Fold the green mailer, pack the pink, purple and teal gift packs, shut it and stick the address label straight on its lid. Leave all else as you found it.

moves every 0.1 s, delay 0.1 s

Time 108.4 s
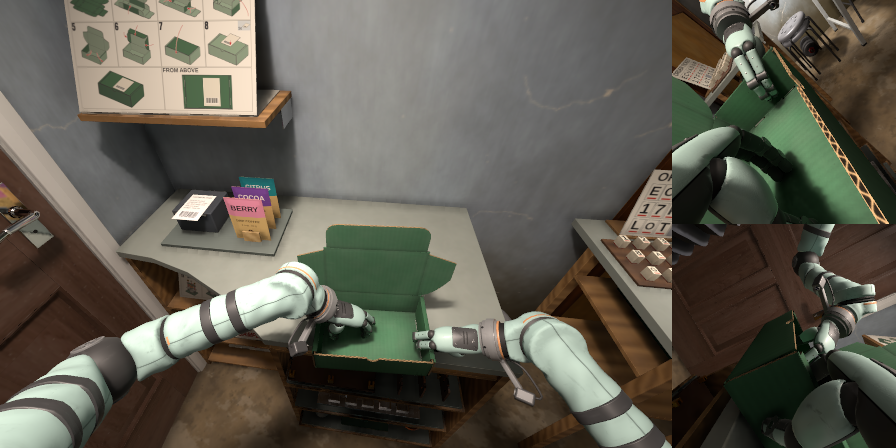C542 R542636311469589533406465507005t513531603i516547604m505549604e605615232 L505639319500600507401501486046t513490605i518432605m504431605e415603287 E508534

R499500501t503525488i501489495m499490496 L500500500500499501500t501498500i500502500m500503500
Rt503524489i501490496m499491496 L504489501499498502500t500499499i500505500m500505500
R499500499500500501500t503523490i501491496 L509479502499498503500t499501499
R500500498t502517494i500495498m501493497 L515475502499498504500t499497499i500505500m500505500
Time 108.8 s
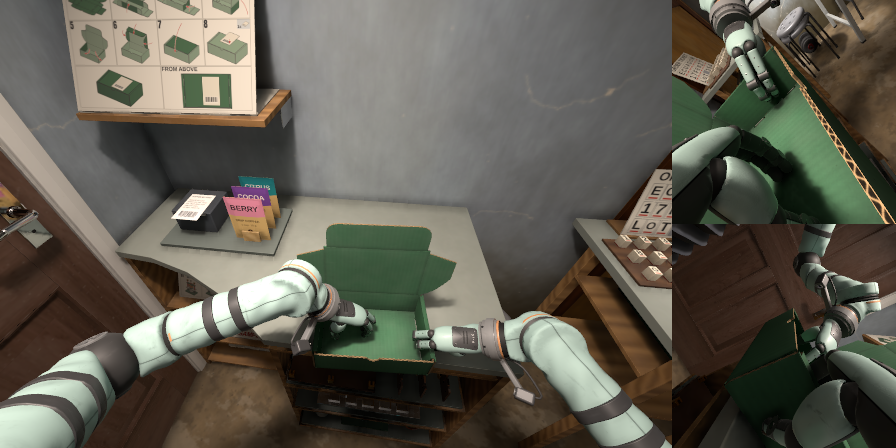C542 R542636311469589533407465507004t513531603i517547604m503549605e605614231 L506637318497600506401498484043t513489605i518433605m504433605e417601288 E508534

Rt502516494 L520476503498497505500t500496500i500505500m500505500e526487519
Rt502514494i500495498 L523478504498497505500t500495500i500505500m500505500
Rt502514494m500493497 L524480504499498505500t500495500i500505500m500505500
L524482503499498505500t500495500i500505500m500505500
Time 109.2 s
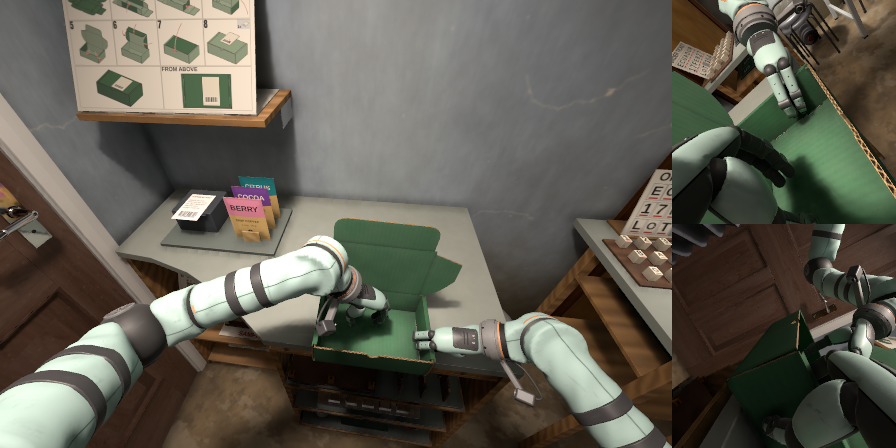C542 R542636311469589533407465507005t513532603i517549604m504549605e605615231 L514627320489599503402490481034t513486605i518440605m504439605e427595297 E508534

L525485502498497505500t500495500i500505500m500505500
Rt502516493i500493497m500492496 L527490501498497505500t500495500i500505500m500505500
Rt502518492i500491497m501491496 L530495499499497505500t500495500i500505500m500505500
Rt502520491i499490496m501490495 L531498499499497505500t500495500i500505500m500505500
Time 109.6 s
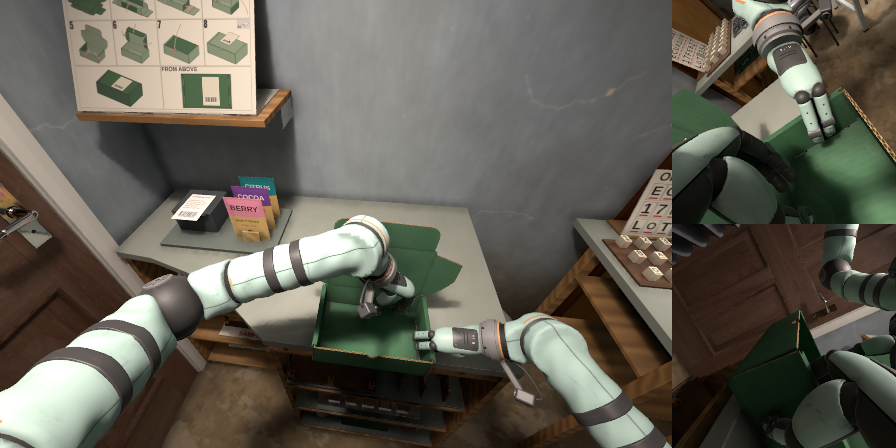C542 R542637311469589533407465507005t513532603i518549604m503549605e605615231 L526621321481598499404481478023t513481605i518446605m504445605e441587303 E508534

L530498499499498505500t500495500i500505500m500505500
L524500498499498504500t500495500i500506500m500505500
Ri500490496 L519503498499498502500t500495500i500506500m500505500
R499499499500500497500 L510508499500499501500t500495500i500506500m500506500
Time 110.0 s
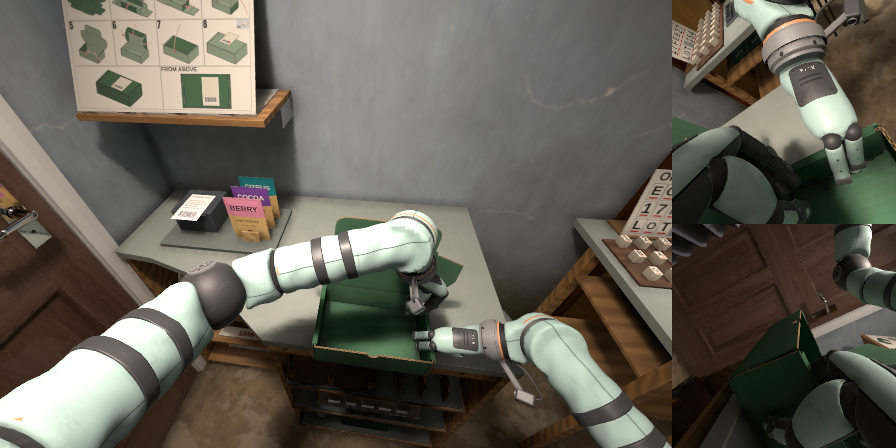C542 R542637311469589533407464507004t513532603i517549604m504549605e604615231 L538621321473596496407473474011t513475605i518452606m504451606e457582304 E508534

R498499500500500495500e499500505 L503512499t500495500i500505500m500506500
R498500500500500494500 L499513499t500495500
R498500500499500494500t502518492i500492497m500492496 L498514499t500494500
R498500500499500494500t502516494i500494498 L498515499t500493499
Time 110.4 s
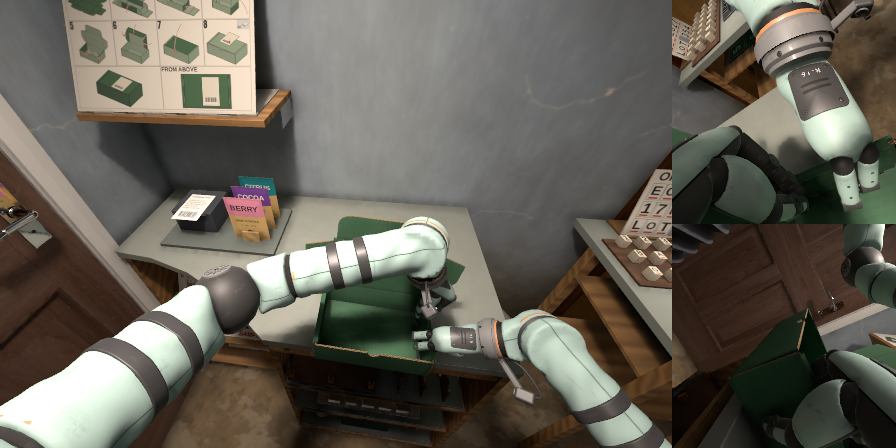C542 R542637311474591533405470507004t513532603i518549604m504549605e605614232 L541624322472596496408472473000t513471605i517462604m504462603e461583303 E508534

R499500500500500495500t501513495i500496499m500493497 L498516498t500494498i501496501
R499500500500500497500t502515494i499494498 Lt501492498m500494503
Rt502518492i499492497m501492496
Rt503520491i499490496m501491496 Lm499493504
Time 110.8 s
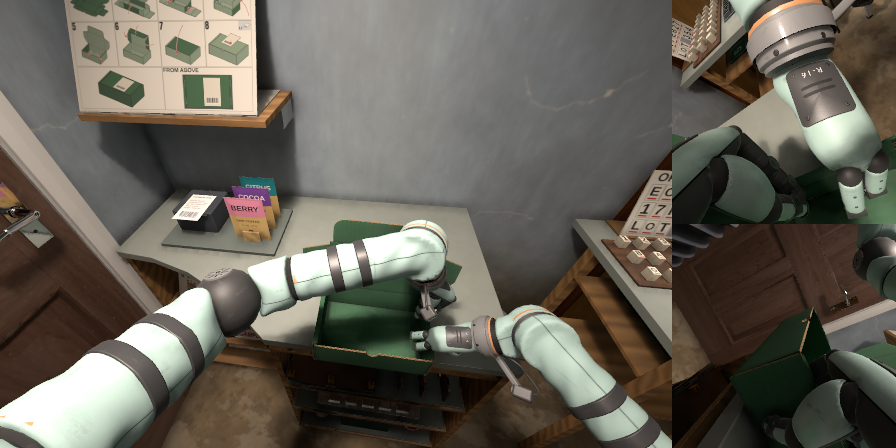C542 R542637312481593533403478507004t513532603i518549604m503549605e606613235 L542626322473596498407474473000t512472606i517466602m504467600e461584303 E508534

hold
hold
Rm501490495 Li501492502
Lt500491498i501492503
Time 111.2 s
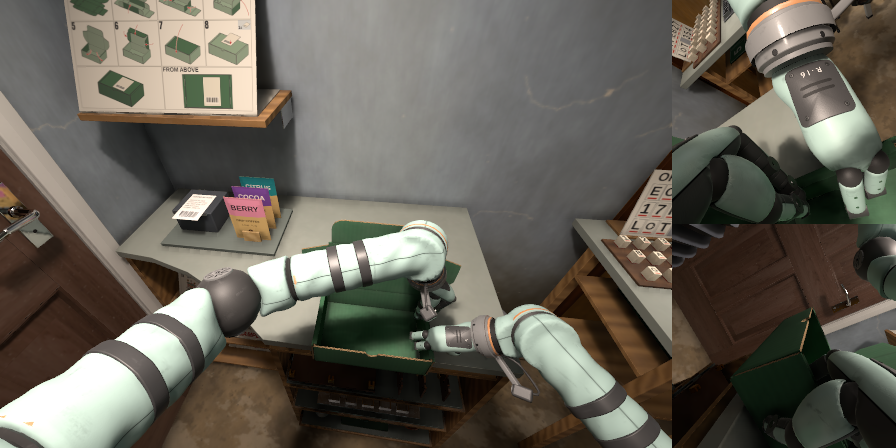C542 R542637312481593533403478507004t513532603i517549604m503549605e606613235 L542626322473596498407474474000t512473606i517467602m504468599e461584303 E508534

Li502491503
Lt500492498i502491503
Li502491503
Li502491503
Li502490503
Li502490503
Lt500492498i502490503
Li502490502
hold
Lt500493498
L496512498
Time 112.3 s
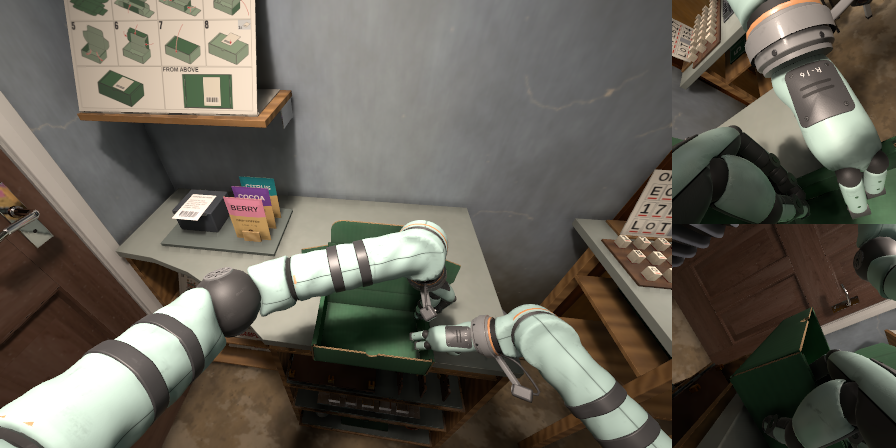C542 R542637312481593533403478507004t513532603i517549604m504549605e606613235 L542626322473596497407474474000t512473606i517467600m504468599e461584303 E508534

L494503497499497500500i502490504
L490492497500494498500i502492503
R500499505 L480478497502490496500t499499499i502490503m499490504
R501499511 L468465498504486494500t499509501i502485504m500488502
